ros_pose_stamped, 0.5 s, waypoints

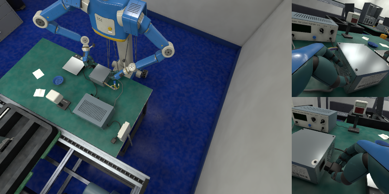R 298 -113 63, 8 54 -84, 99 -14 0, 24, tips 15 27 124, 20 65 125, 4 66 126. L 311 90 63, -5 -82 -57, -100 6 0, 19, tips 15 -23 125, 15 -71 126, 6 -43 75. Base. Camera 881 613 1297, -37 -12 -92, -40 92 5
right_pose: {position: {x: 0.2983, y: -0.1126, z: 0.0626}, orientation: {x: -0.725, y: -0.628, z: -0.214, w: 0.184}}
right_gripper: {position: 0.0241}
right_thumb: {thumb_x: 0.0145, thumb_y: 0.0265, thumb_z: 0.1239}
right_index: {index_x: 0.0205, index_y: 0.0653, index_z: 0.1251}
right_middle: {middle_x: 0.0039, middle_y: 0.0660, middle_z: 0.1258}
left_pose: {position: {x: 0.3105, y: 0.0899, z: 0.0634}, orientation: {x: 0.609, y: -0.644, z: 0.316, w: 0.338}}
left_gripper: {position: 0.0193}
left_thumb: {thumb_x: 0.0150, thumb_y: -0.0228, thumb_z: 0.1246}
left_index: {index_x: 0.0150, index_y: -0.0705, index_z: 0.1257}
left_middle: {middle_x: 0.0063, middle_y: -0.0435, middle_z: 0.0746}
base: {forward: 0.0000, left: 0.0000, turn_left: 0.000}

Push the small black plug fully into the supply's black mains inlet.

right_pose: {position: {x: 0.2976, y: -0.1070, z: 0.0639}, orientation: {x: -0.738, y: -0.625, z: -0.193, w: 0.165}}
right_gripper: {position: 0.0093}
right_thumb: {thumb_x: 0.0195, thumb_y: 0.0516, thumb_z: 0.1159}
right_index: {index_x: 0.0208, index_y: 0.0490, index_z: 0.1201}
right_middle: {middle_x: 0.0049, middle_y: 0.0550, middle_z: 0.1208}
left_pose: {position: {x: 0.3107, y: 0.0872, z: 0.0632}, orientation: {x: 0.609, y: -0.644, z: 0.316, w: 0.339}}
left_gripper: {position: 0.0195}
left_thumb: {thumb_x: 0.0152, thumb_y: -0.0230, thumb_z: 0.1245}
left_index: {index_x: 0.0147, index_y: -0.0705, index_z: 0.1256}
left_middle: {middle_x: 0.0063, middle_y: -0.0434, middle_z: 0.0746}
base: {forward: 0.0001, left: 0.0000, turn_left: 0.000}
